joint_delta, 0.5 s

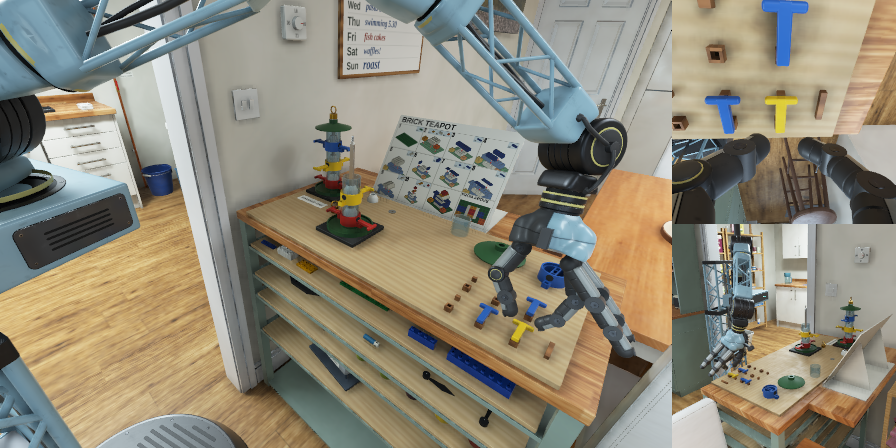R joints 56 62 -5 66 -12 63 56, 410 -726 80, -32 2 -95, -30 -95 8, 26, tips 0 -26 176, 30 125 157, 0 24 178, -30 125 157. Torso joints 634. Camera -103 -609 471, 79 38 -48, 44 -90 1

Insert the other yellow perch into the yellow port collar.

R503524509494490484512501t500500500i500500500m500500500r500500500
